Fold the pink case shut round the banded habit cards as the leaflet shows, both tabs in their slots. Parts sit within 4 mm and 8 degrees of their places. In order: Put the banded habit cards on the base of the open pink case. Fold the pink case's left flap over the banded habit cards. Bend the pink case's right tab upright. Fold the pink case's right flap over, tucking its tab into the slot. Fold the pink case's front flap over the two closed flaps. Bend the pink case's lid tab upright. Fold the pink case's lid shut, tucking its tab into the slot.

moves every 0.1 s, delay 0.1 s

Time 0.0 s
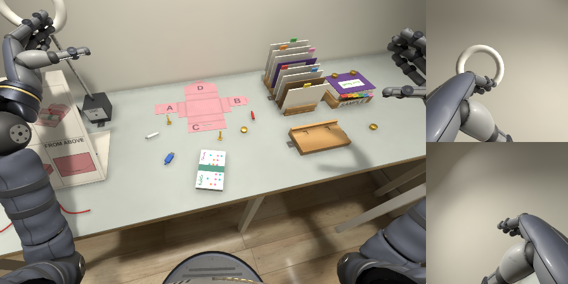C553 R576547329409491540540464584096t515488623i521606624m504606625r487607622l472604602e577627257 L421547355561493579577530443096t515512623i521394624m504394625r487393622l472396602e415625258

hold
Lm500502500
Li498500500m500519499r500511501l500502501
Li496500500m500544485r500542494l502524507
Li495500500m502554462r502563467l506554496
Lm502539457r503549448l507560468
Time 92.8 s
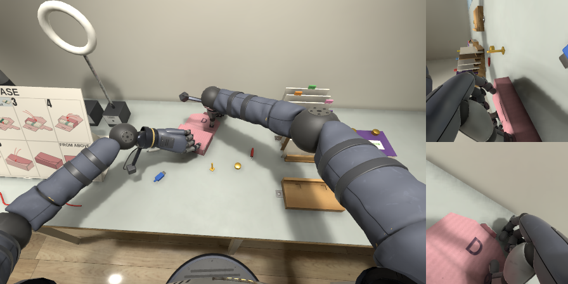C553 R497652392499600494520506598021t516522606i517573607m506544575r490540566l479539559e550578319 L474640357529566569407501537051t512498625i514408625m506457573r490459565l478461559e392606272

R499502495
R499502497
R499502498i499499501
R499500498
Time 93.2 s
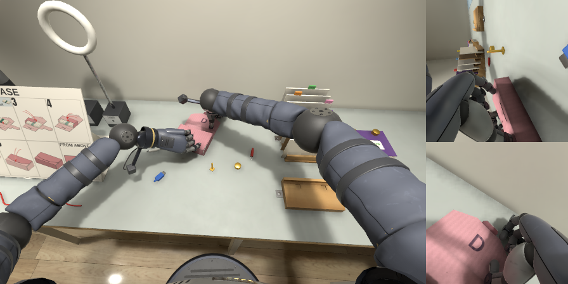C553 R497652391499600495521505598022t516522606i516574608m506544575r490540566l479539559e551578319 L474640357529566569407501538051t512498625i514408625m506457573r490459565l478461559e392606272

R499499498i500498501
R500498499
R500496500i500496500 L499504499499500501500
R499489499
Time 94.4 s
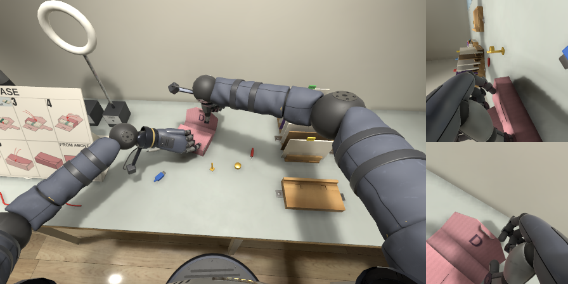C553 R493633381499600494521506598020t516522606i517570607m506544575r490540566l479539559e559570321 L474640357529566569407501538052t512499625i513408625m506457573r490459565l478461559e392606272

R494491486
R496495492i500500499
Ri500501500
R500500500
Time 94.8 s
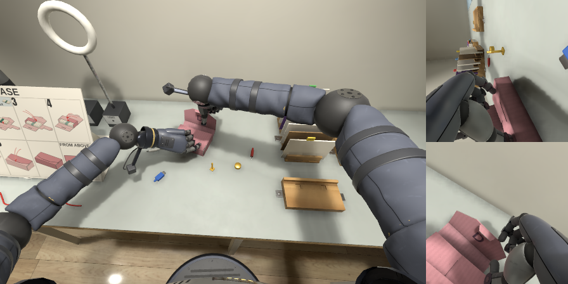C553 R491631377499600494521506598020t516522606i517571606m506544575r490540566l479539559e560569321 L474640357529566569407501538052t512499625i513408625m506457573r490459565l478461559e392606272

hold
R502501502500499501500t501504500i500500501
R511505511500496507500i500501501
R521509519499493513500t501504500
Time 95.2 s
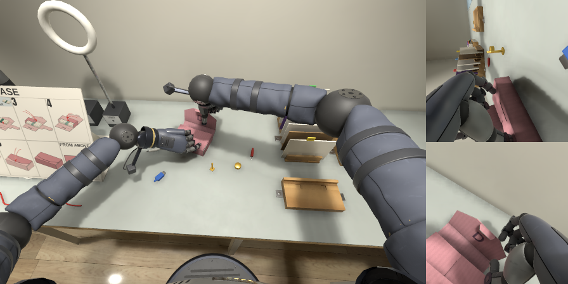C553 R493631378495600494518507598018t517525606i517572608m506544575r490540566l479539559e563570321 L474640357529566569407501538052t512499625i513407625m506457573r490459565l478461559e392606272

R526512520499491515500t500502499i500495498m500500499r500500499l500500499e538508491
R524514516500490516500t501509497i502487495m500500497r500500497l500500498e536509489
R520517511500490516500t501516494i503482492l500500497
R518521508500490516500t500498501i500501502m500500501r500500501l500500501
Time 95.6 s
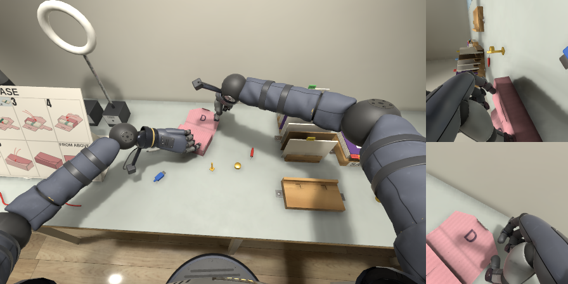C553 R501637385474596490502510599002t518534603i519560603m506544572r490540564l479539557e577574316 L474640357529566569407501538052t512499625i513408625m506457573r490459565l478461559e392606272

R514525505500490516500
R509528502500491515500
R500526494500493513500
R491521486500495509500 L499504500
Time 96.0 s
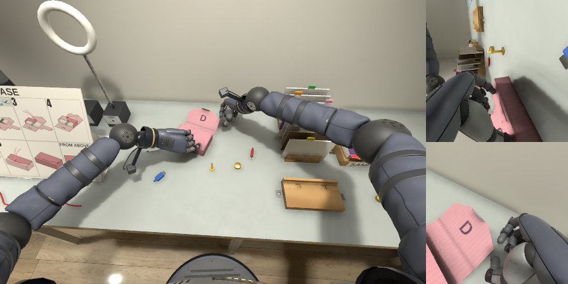C553 R504647385456588485486509599013t517527606i518567607m506544574r490540566l479539559e583582311 L474640357529566569407501538052t512499625i513408625m506457573r490459565l478461559e391606272

R488510481500497505500
R489499480
R492489484e510495498
R493483486e509492500
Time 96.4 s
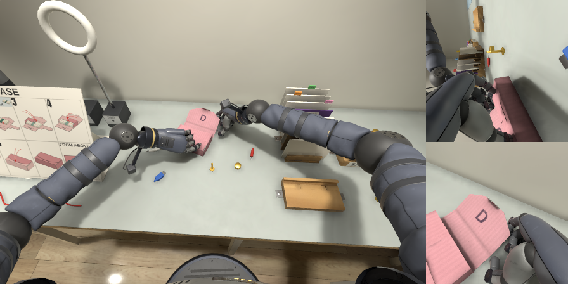C553 R500648377452586484483508598014t517526606i518567608m506544574r490540566l479539559e586584309 L474640357529566569407501538052t512499625i513408625m506457573r490459565l478461559e391606272

R494481487e509492499
R493482485
R492485483
R492489481i500499500
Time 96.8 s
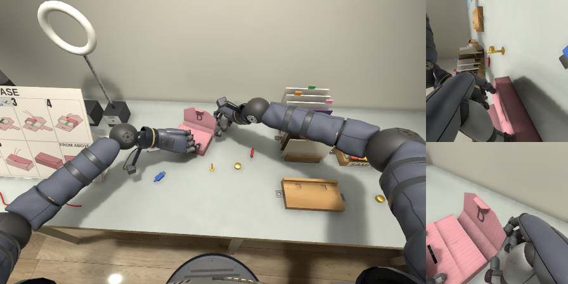C553 R497640370452586485484508598014t517526606i517568608m506544574r490540566l479539559e589582308 L474640357529566569407501538052t512499625i513407625m506457573r490459565l478461559e392606272

R492492483
R494494487i500498500
R495497490
R496501490
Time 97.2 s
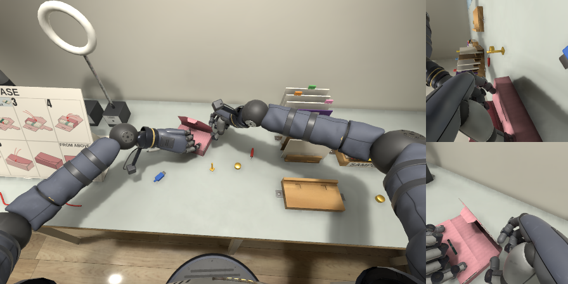C553 R494638364452586485484509598014t517526606i517567608m506544574r490540566l479539559e591583307 L474640357529566569407501538052t512499625i513407625m506457573r490459565l478461559e392606272

R496505492
R497507494i500499499
R498507495 L499504498
R499507497 L498504497
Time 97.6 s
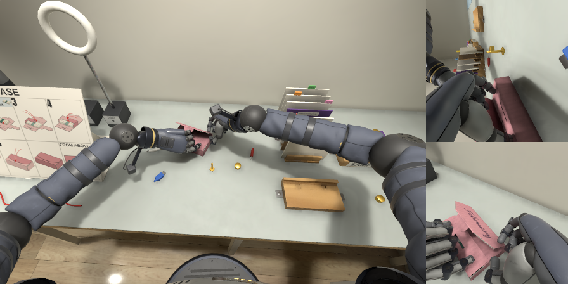C553 R493640361452586484484508598013t517526606i517566607m506544574r490540566l479539559e591585306 L474640357529566569407501538052t512499625i513407625m506457573r490459565l478461559e391606272

R499505498i499500500 L497504495
R499504499 L497504495
Ri499500501 L498504496
R500503500
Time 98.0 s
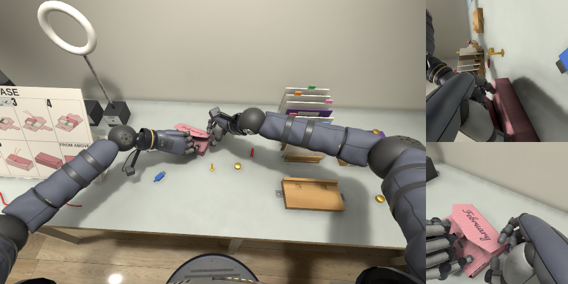C553 R493641361452586484483509598013t517526606i517566607m506544574r490540566l479539559e590585306 L473641355529566569407501538052t512499625i513407625m506457573r490459565l478461559e390606271

Ri499501501
Ri499501501
Ri499501502
Ri499502502
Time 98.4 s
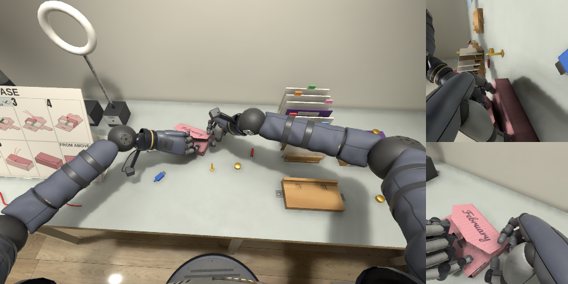C553 R493641361452586484483508598013t517526606i517566607m506544574r490540566l479539559e590586306 L473641355529566569407501538052t512499625i513408625m506457573r490459565l478461559e390606271

L500504501
L501504503
hold
Ri499502501
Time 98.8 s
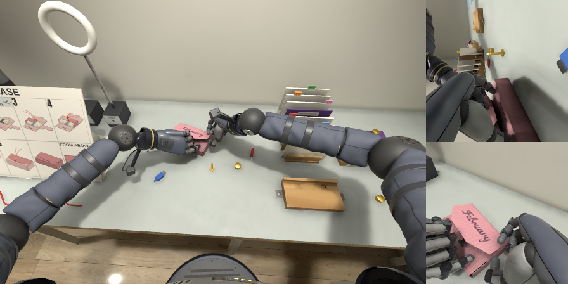C553 R493641361452586484483508598013t517526606i517566608m506544574r490540566l479539559e591586306 L473640356529566569407501538053t512499625i513408625m506457573r490459565l478461559e391606272

hold
hold
Ri499502501 L498504498
L498504497
L498504497
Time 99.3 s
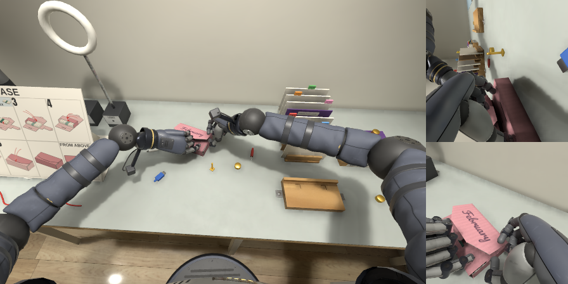C553 R493641360452586484483508598014t517526606i517567608m506544574r490540566l479539559e590586306 L473640356529566569407501538052t512499625i513408625m506457573r490459565l478461559e391606271

hold
hold
hold
R500502501 L499504500
R499503500 L500504501
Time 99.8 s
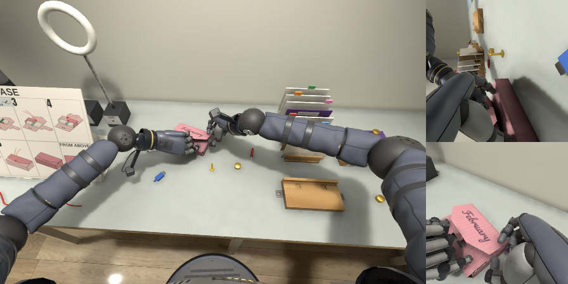C553 R493641360452586484483508598014t517526606i517567608m506544574r490540566l479539559e590586306 L473641355529566569407501538052t512499625i513408625m506457573r490459565l478461559e390606271

R499504500 L500504502
R499504500 L500504503
R500504500 L501504503
L501504503
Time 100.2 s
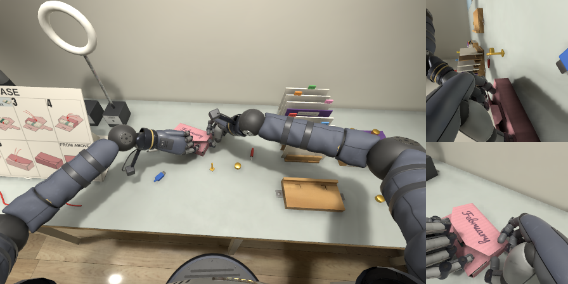C553 R492642360452586485483508598014t517526606i517567608m506544574r490540566l479539559e590586306 L473640356529566569407501538052t512499625i514408625m506457573r490459565l478461559e391606272

R500503501 L500504502
R500504500 L500504502
L500504502
R500505500
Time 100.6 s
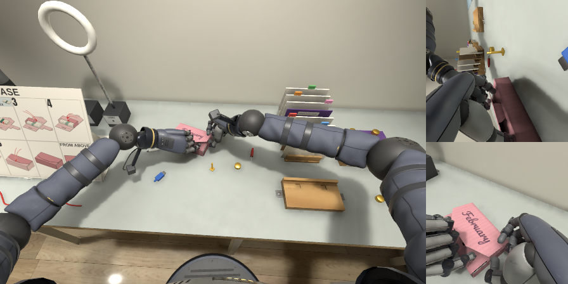C553 R492642360452586485483508598014t517526606i517567607m506544574r490540566l479539559e590586306 L474640357529566569407501538053t512499625i514408625m506457573r490459565l478461559e392606272

hold
R500506499
Ri499501502
R500505499
R500503500
R500500500
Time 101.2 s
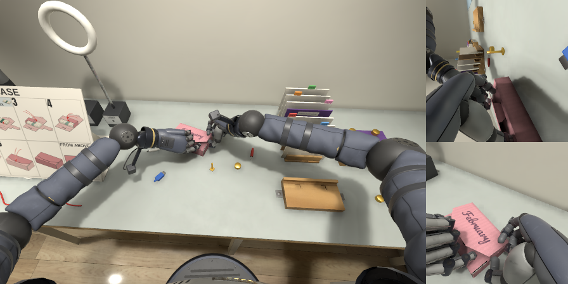C553 R492642360452586485483508598014t517526606i517567607m506544574r490540566l479539559e590587306 L474640357529566569407501538053t512499625i514408625m506457573r490459565l478461559e392606272

hold
Ri499501502
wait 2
R500502501
R500503501i499500500
hold
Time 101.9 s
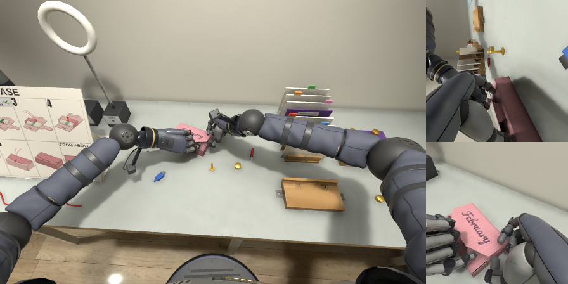C553 R492642360452586485483508598014t517526606i517567608m506544574r490540566l479539559e590586306 L474640357529566569407501538053t512499625i514408625m506457573r490459565l478461559e392606272

R500504501
R501504502e500498502
R501505501i499501501e500498502
R501505501
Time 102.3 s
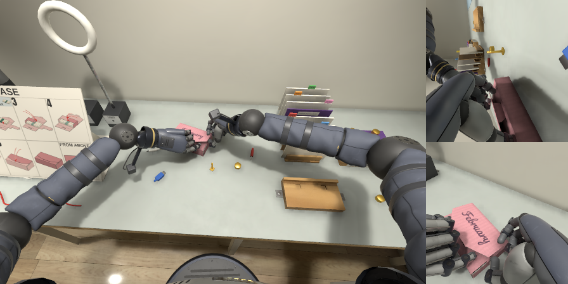C553 R492642361452586485483508598013t517526606i517566607m506544574r490540566l479539559e590585306 L474640357529566569407501538052t512499625i514408625m506457573r490459565l478461559e392606272

R501506501
Ri499502502
Ri499503502
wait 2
R501503500i498504503
R501500500
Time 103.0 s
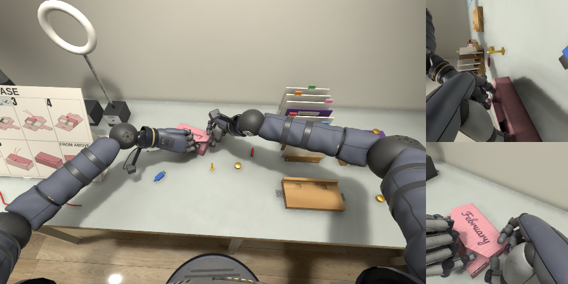C553 R492642361452586485483508598013t517526606i518566607m506544574r490540566l479539559e590585306 L474640357529566569407501538052t512499625i514407625m506457573r490459565l478461559e392606273

R502499501i498504503 L499504500
R501499502 L499504499
L498504498
Ri499502501 L498504497
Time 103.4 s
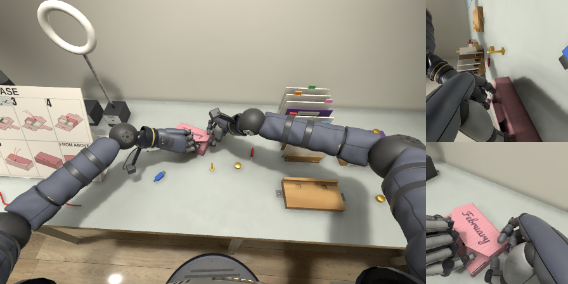C553 R493641361452586484483509598014t517526606i517568609m506544574r490540566l479539559e590585306 L474640357529566569407501538052t512499625i513407625m506457573r490459565l478461559e391606272

hold
Ri499501500
hold
hold
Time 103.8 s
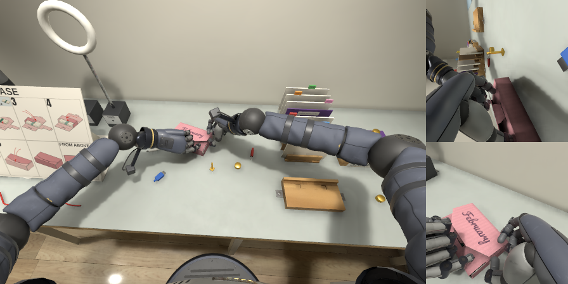C553 R493641361452586484483509598014t517526606i517568609m506544574r490540566l479539559e590585306 L473640356529566569407501538052t512499625i513407625m506457573r490459565l478461559e391606272

hold
Ri499500500
R500502500
hold
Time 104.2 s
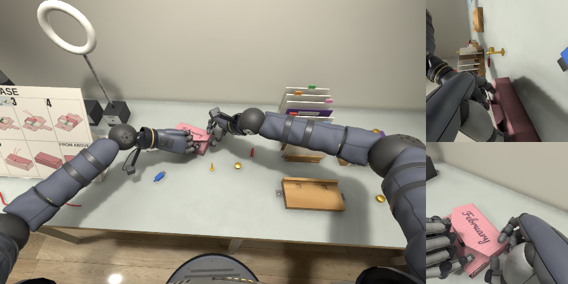C553 R493641361452586484483509598014t517526606i517568608m506544574r490540566l479539559e590585306 L473640356529566569407501538052t512499625i513407625m506457573r490459565l478461559e391606272

R500503500 L499504500
hold
R500503500 L500504501
R500503500i499500500
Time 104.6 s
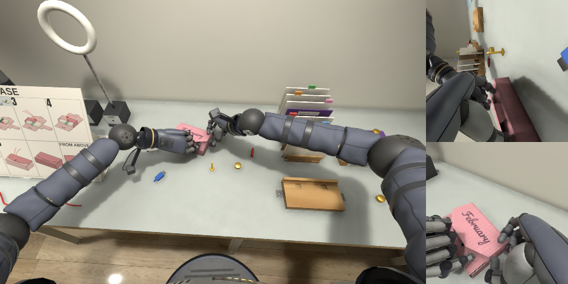C553 R493642361452586484483509598014t517526606i517568608m506544574r490540566l479539559e590585306 L474640357529566569407501538052t512499625i513407625m506457573r490459565l478461559e391606272

L500504501
R501503501
R501504501i500499500 L500504502
R500504500
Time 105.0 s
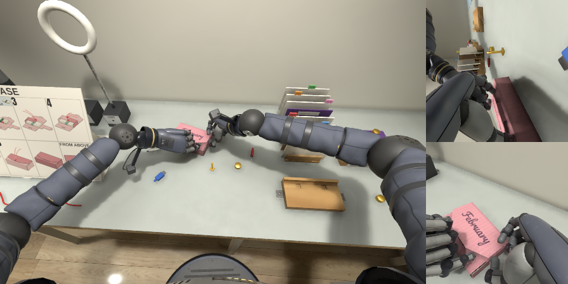C553 R493642361452586485483508598014t517526606i517567607m506544574r490540566l479539559e590585306 L474640357529566569407501538052t512499625i514407625m506457573r490459565l478461559e392606272

R500504500
hold
Lt503501500
R501501500i499501501
R501499500
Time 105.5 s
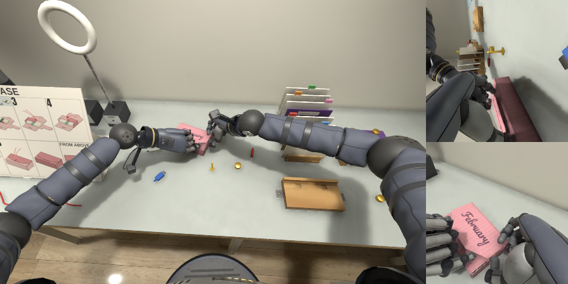C553 R493642361452586485483508598014t517526606i517567607m506544574r490540566l479539559e590586306 L474640357529566569407501538053t512499625i514407625m506457573r490459565l478461559e392606272

hold
R500499501
hold
hold
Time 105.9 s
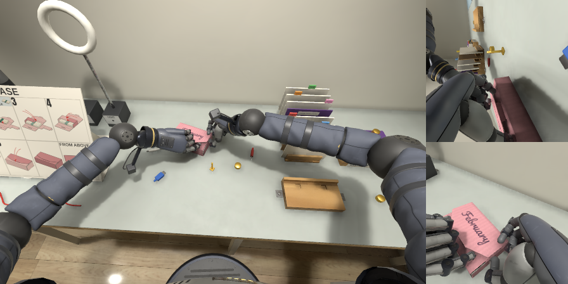C553 R493642361452586484483509598014t517526606i517567608m506544574r490540566l479539559e590585306 L474640357529566569407501538053t512499625i514407625m506457573r490459565l478461559e392606272

hold
hold
hold
R499502501
hold
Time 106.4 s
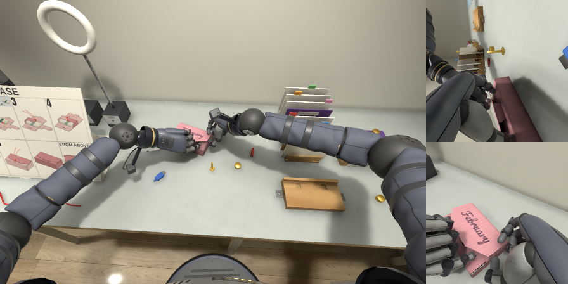C553 R493642361452586484484509598014t517526606i517567608m506544574r490540566l479539559e590585306 L474640357529566569407501538053t512499625i514407625m506457573r490459565l478461559e391606272

hold
hold
R499501499
R498500497
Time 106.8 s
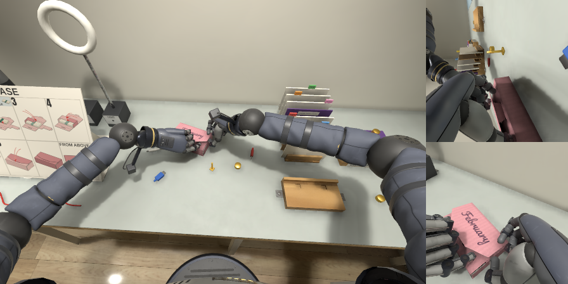C553 R492642361452586484483509598014t517526606i517567607m506544574r490540566l479539559e590585306 L474640357529566569407501538053t512499625i514407625m506457573r490459565l478461559e392606272

R498500496
R498500496
R498501497 L499504500
R498501498 L499504499
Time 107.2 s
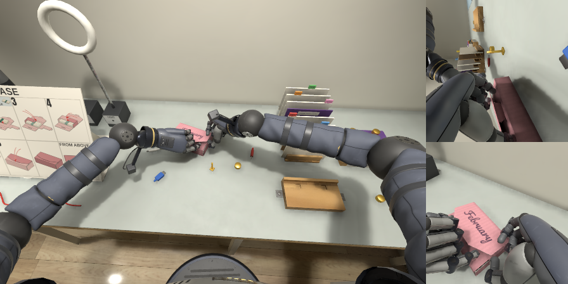C553 R492641359452586484484509598014t517526606i517567608m506544574r490540566l479539559e590586306 L474640357529566569407501538053t512499625i513407625m506457573r490459565l478461559e391606272

R499501499 L499504498
hold
R500501501
hold
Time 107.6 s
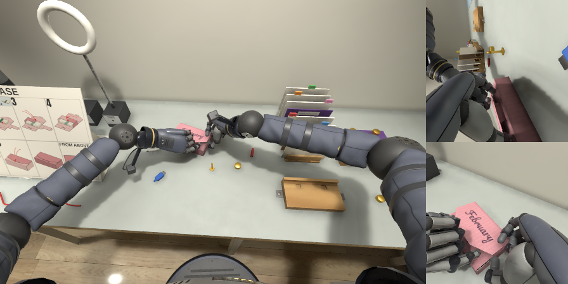C553 R491641359452586484483509598014t517526606i517567608m506544574r490540566l479539559e590586306 L474640357529566569407501538053t512499625i513408625m506457573r490459565l478461559e391606272

hold
hold
R500502501 L499504498
hold
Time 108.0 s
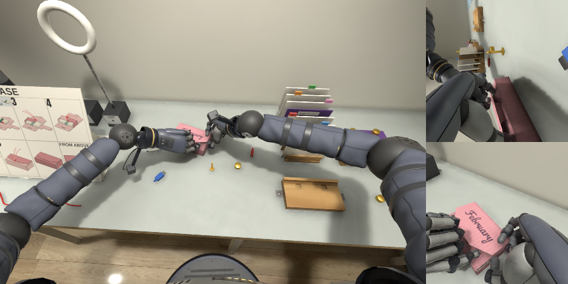C553 R491642359452586484483509598014t517526606i517567608m506544574r490540566l479539559e590586306 L474640357529566569407501538053t512500625i513408625m506457573r490459565l478461559e391606272

R501502501
R501502501
R501503501
R500503501
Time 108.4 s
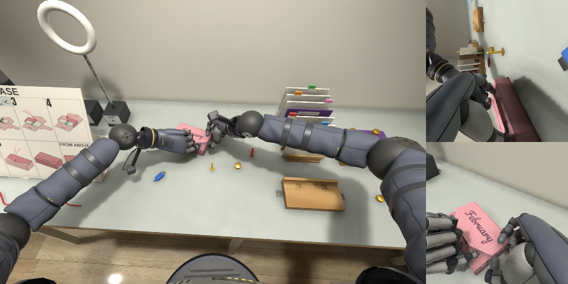C553 R492642359452586484483508598014t517526606i517567608m506544574r490540566l479539559e590586306 L474640356529566569407501538053t512500625i513408625m506457573r490459565l478461559e391606272

R500503501
R500503501
R500504500
hold
Ri499502502 L499504499
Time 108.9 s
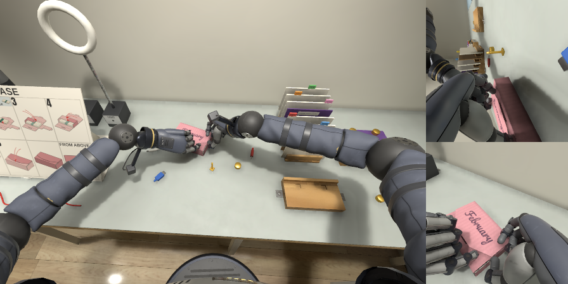C553 R492642359452586485483508598013t517526606i518566607m506544574r490540566l479539559e590586306 L474640357529566569407501537053t512500625i513408625m506457573r490459565l478461559e391606272

hold
hold
R501502500i499503502
R501500500
R501499501i499503502
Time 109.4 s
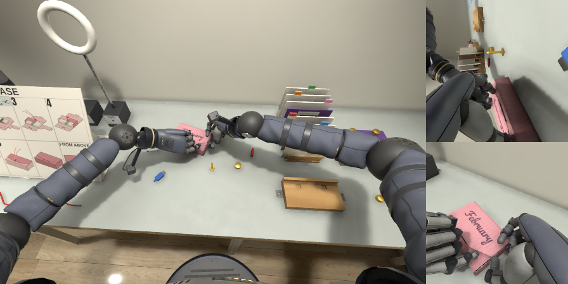C553 R492642359452586485483508598013t517526606i517566608m506544574r490540566l479539559e590586306 L474640357529566569407501537053t511500625i513408625m506457573r490459565l478461559e391606272

R500498501
R500498501
hold
Ri500499499
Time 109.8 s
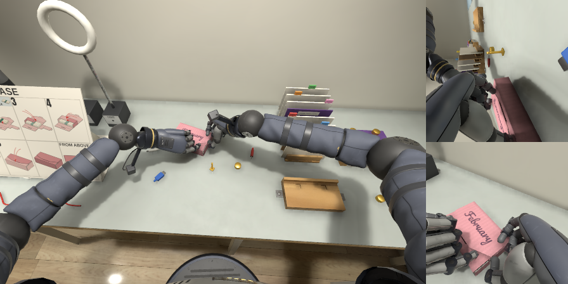C553 R492641359452586484483509598014t517526606i517568609m506544574r490540566l479539559e590586306 L474640356529566569407501537053t512500625i513408625m506457573r490459565l478461559e391606272

hold
Ri500498499
hold
R500498501 L499502499
R502495501 L499499499
R506488499t499492501i499508499 L497490496t503501500i501498500
R511479497t498487506i498517507 L495477491t502506500i501493500m500500501r500501501
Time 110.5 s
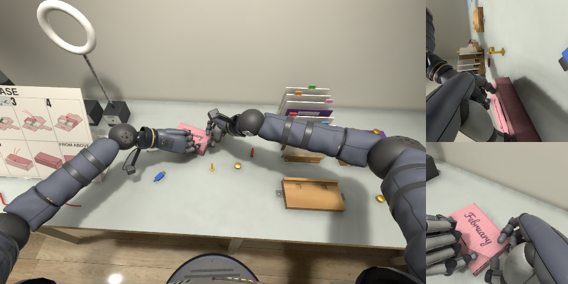C553 R493640359452586484483509598014t517526606i517567608m506544574r490540566l479539559e592585305 L473640356528567569407501538053t513500625i514407625m506457573r490459565l478461559e390605271

R517470492t498484513i498523517e520481496 L493468483t501511499i501489499l501500501
R525466485t499478516i499525515e529477491 L489468472t501510498i501490498m500500501r500500501
R527469481t501475510i501520506 L487474469
R524477481t502482503 L489483472
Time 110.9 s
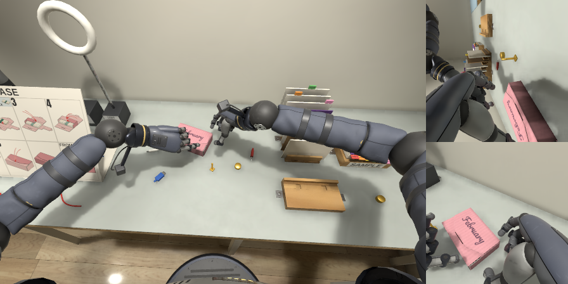C553 R501628355452586485484508598054t515502623i515598625m506544574r490540566l479539559e603577301 L469627347528567569407500537070t515511623i515396624m506457574r490460566l479461559e381599266

R516487487t499492500i500504499 L493491481t500501500
R507496495t499496499 L497497492
hold
Rt500499500
